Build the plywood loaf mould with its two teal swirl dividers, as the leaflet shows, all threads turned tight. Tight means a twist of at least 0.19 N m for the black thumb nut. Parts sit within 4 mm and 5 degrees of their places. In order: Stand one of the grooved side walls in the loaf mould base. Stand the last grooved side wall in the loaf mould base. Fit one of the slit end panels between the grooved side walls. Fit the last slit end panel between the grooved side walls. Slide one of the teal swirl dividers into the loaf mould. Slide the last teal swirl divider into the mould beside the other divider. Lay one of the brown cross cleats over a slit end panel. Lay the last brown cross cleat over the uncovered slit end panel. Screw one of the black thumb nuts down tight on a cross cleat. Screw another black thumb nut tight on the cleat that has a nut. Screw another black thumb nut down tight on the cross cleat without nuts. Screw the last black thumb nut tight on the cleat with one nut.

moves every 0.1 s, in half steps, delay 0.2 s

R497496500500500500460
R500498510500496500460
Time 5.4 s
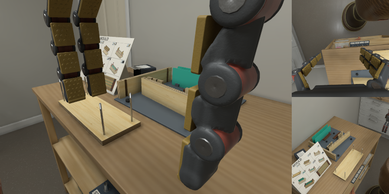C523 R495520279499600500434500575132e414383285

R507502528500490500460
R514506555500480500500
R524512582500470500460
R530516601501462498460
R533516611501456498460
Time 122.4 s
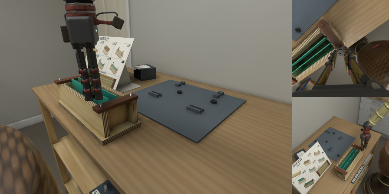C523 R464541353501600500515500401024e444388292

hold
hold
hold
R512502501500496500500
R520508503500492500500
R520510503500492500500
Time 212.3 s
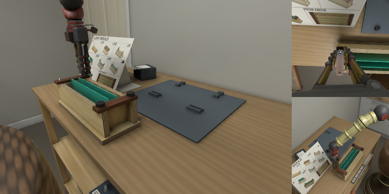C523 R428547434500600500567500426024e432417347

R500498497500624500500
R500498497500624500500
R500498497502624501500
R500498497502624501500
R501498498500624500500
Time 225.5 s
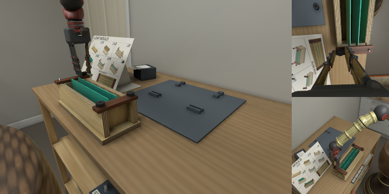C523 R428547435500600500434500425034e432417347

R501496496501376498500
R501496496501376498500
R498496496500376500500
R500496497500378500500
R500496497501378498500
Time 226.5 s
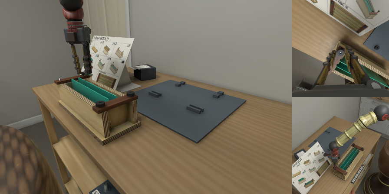C523 R428547435500600500598500482034e432417347

hold
R500496497500500500466
hold
hold
hold
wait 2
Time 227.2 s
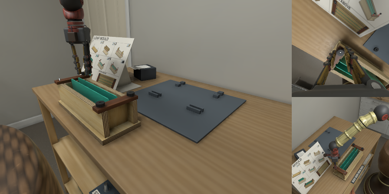C523 R428547434500600500599500484029e432417347

hold
hold
R500496497500528500500
R500496497500574500500
R500496497500610500500
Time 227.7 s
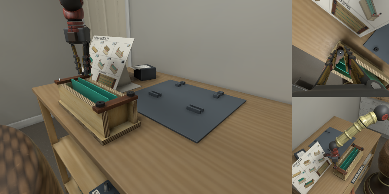C523 R428547434500600500599500484024e432417347

R500496497502622501500
R501496496502624501500
R501496496500622500500
R501496496500622500500
R501496496502624501500
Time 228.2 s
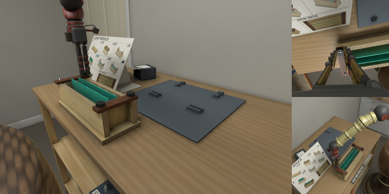C523 R428547435500600500548500412024e432417347

R499496494502624501500
R499496494502624501500
R499496494500624500500
R498496496500624500500
R498496496500624500500
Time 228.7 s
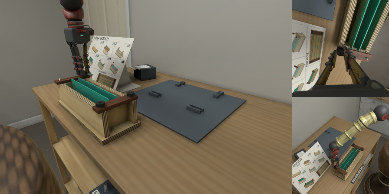C523 R429547435500600500442500419024e432417347

R498496496502624501500
R498496496502622501500
R498496496500622503500
R498496496500624503500
R498496496500624503500
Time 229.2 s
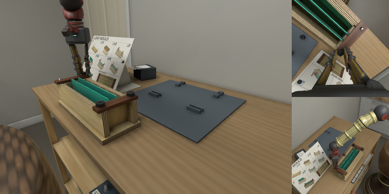C523 R429547435501600500402501518024e432417347

R498496496502624501500
R498496496502624501500
R498496496502624501500
R498496496502622501500
R500496497502622501500
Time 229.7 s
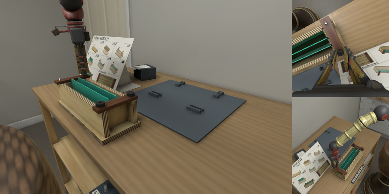C523 R429547434501600500474500597024e432417347

R500496497502624501500
R500496497502624501500
R500496497502624501500
R500496497502596501500
R500496497500548500500
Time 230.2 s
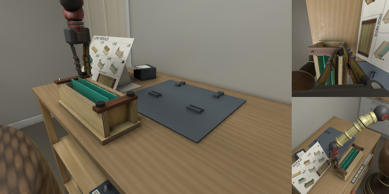C523 R428548434500600500576500566024e432417347

R500496497500514500500
hold
hold
R500496497500500500510
hold
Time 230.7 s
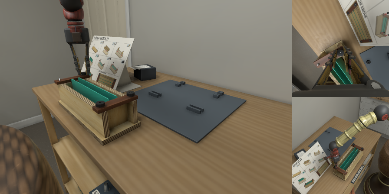C523 R428548434500600500596500527024e432417347

hold
hold
hold
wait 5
R501496496500472500500
R500496497500426500500
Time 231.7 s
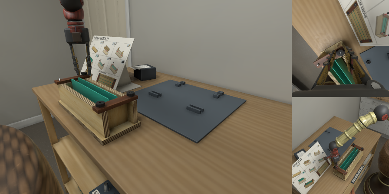C523 R428548435500600500596500527034e432417347

R500496497501390498500
R500496497501378498500
R499496494500376500500
R501496496500376500500
R500496497500378500500
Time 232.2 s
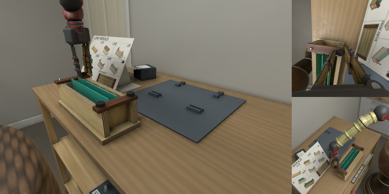C523 R428548435501600500548500588034e432417347

R500496497500378500500
R500496497500376500500
R500496497500376500500
R500496497500378500500
R500496497501378498500
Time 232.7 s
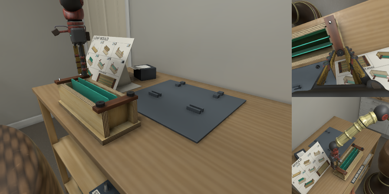C523 R428548434500600500442500581034e432417347

R501496496501376498500
R501496496500376500500
R500496497500376500500
R500496497501376498500
R500496497501378498500
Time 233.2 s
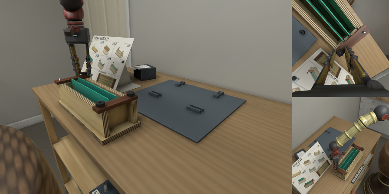C523 R428548434500600500402500483034e432417347

R500496497500378500500
R500496497498376499500
R500496497501376498500
R500496497501378498500
R501496496500378500500
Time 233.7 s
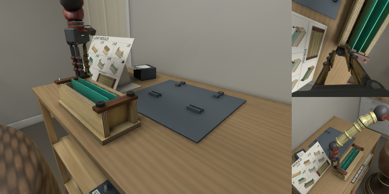C523 R428548435500600500473500404034e432417347

R501496496500376500500
R500496497500376500500
R500496497500376500500
R500496497500376500500
R500496497501404498500
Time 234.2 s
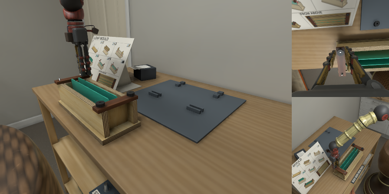C523 R428548435500600500575500434034e432417347

R500494497501452498500
hold
R501496496
hold
hold
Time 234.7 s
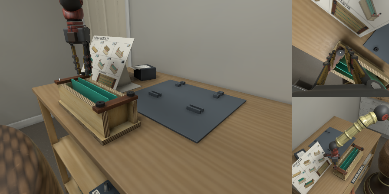C523 R428547435501600500599499484034e432417347

R500496497502500501466
hold
R500496497500500500500
hold
hold
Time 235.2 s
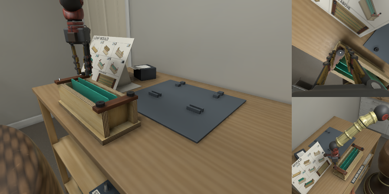C523 R428547434500600500599500483034e432417347

hold
hold
hold
R498496496500508500500
R498496496500550500500
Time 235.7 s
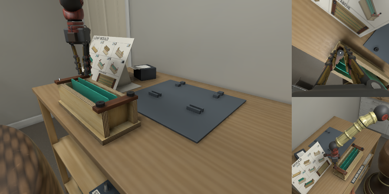C523 R428548435500600500599500483024e432417347

R499496494500596500500
R499496494502618501500
R499496494502622501500
R498496496500624503500
R498496496500624503500
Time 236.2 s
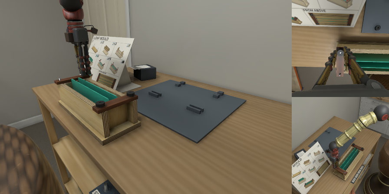C523 R428548435501600500566500425024e432417347

R498496496500624503500
R498496496500624500500
R498496496502624501500
R498496496502624501500
R498496496500624503500
